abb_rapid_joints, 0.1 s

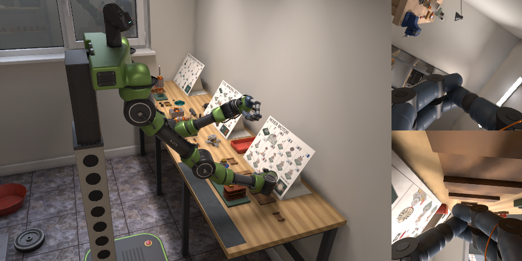R joints 10 36 35 85 -55 141, 713 -114 49, 2 88 -47, -98 -7 -16, 0, tips 0 2 142, 12 4 145, -12 4 145. L joints -28 31 91 112 -36 126, 579 -257 490, -3 -100 4, 42 2 91, 0, tips 0 -1 142, 12 -3 145, -12 -3 145. Torso joints 610. Base. Camera -110 -1357 1074, 31 83 -47, 94 -34 3
T_ROB_R: MoveAbsJ [9.6,36.3,34.8,84.7,-55.0,140.6], vmax, fine, tool0;
T_ROB_R: g_MoveTo 0.0;
T_ROB_R: Set_thumb [0.0,2.1,142.2];
T_ROB_R: Set_index [11.5,3.9,145.3];
T_ROB_R: Set_middle [-11.5,4.1,145.4];
T_ROB_L: MoveAbsJ [-28.4,31.1,90.9,111.7,-35.9,126.1], vmax, fine, tool0;
T_ROB_L: g_MoveTo 0.0;
T_ROB_L: Set_thumb [0.0,-1.5,141.8];
T_ROB_L: Set_index [11.5,-2.9,145.0];
T_ROB_L: Set_middle [-11.5,-3.3,144.8];
Set_torso [609.7];
Set_base [0.0,0.0,0.0];

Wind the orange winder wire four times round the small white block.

T_ROB_R: MoveAbsJ [6.0,37.6,32.5,83.1,-54.3,143.0], vmax, fine, tool0;
T_ROB_R: Set_thumb [0.0,18.7,131.9];
T_ROB_R: Set_index [11.5,-10.8,137.9];
T_ROB_R: Set_middle [-11.5,-10.5,138.1];
T_ROB_L: MoveAbsJ [-25.6,30.6,92.4,110.8,-37.7,129.1], vmax, fine, tool0;
T_ROB_L: Set_thumb [0.0,-17.2,132.1];
T_ROB_L: Set_index [11.5,11.3,137.8];
T_ROB_L: Set_middle [-11.5,10.3,138.1];
